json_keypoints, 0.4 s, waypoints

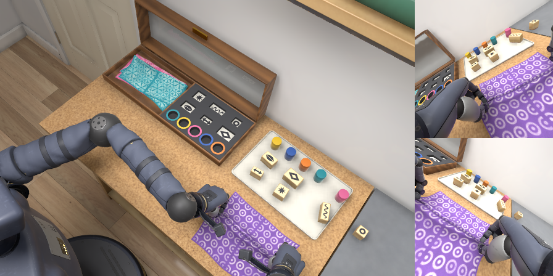R 568 -390 42, -5 13 -99, 97 23 -2, 0, tips 16 40 122, 16 56 124, 7 45 63, -10 43 56, -22 42 51. L 529 -192 44, 2 -14 -99, -97 -23 2, 0, tips 16 -46 122, 16 -60 124, 7 -45 63, -10 -43 56, -22 -42 51. Base. Camera 274 -440 1081, 32 39 -86, 80 -60 2
{"right": {"points": [574.2, -405.6, 161.2, 558.8, -392.3, 42.5, 578.2, -387.8, 42.2], "thumb": [15.9, 40.1, 122.5], "index": [16.3, 55.6, 123.7], "middle": [6.8, 44.7, 62.6], "ring": [-10.1, 42.7, 55.7], "little": [-21.9, 42.0, 50.8]}, "left": {"points": [526.9, -174.7, 162.5, 519.1, -194.1, 43.9, 538.6, -189.6, 43.5], "thumb": [15.7, -46.2, 121.7], "index": [15.8, -60.1, 123.6], "middle": [6.9, -44.7, 62.5], "ring": [-10.4, -42.5, 56.0], "little": [-22.0, -41.9, 51.0]}, "base": [0.0, 0.0, 0.000]}

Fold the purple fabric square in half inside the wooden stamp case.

{"right": {"points": [573.0, -401.6, 211.2, 558.5, -388.0, 92.5, 578.0, -383.5, 92.3], "thumb": [16.0, 48.8, 119.4], "index": [17.5, 47.8, 120.6], "middle": [6.8, 44.8, 63.0], "ring": [-10.6, 42.1, 56.1], "little": [-21.4, 41.4, 51.4]}, "left": {"points": [526.3, -172.8, 212.4, 519.2, -190.9, 93.6, 538.6, -186.4, 93.4], "thumb": [15.9, -52.5, 119.5], "index": [17.0, -52.2, 121.0], "middle": [6.9, -44.8, 62.6], "ring": [-10.6, -42.7, 55.8], "little": [-21.3, -41.0, 51.6]}}
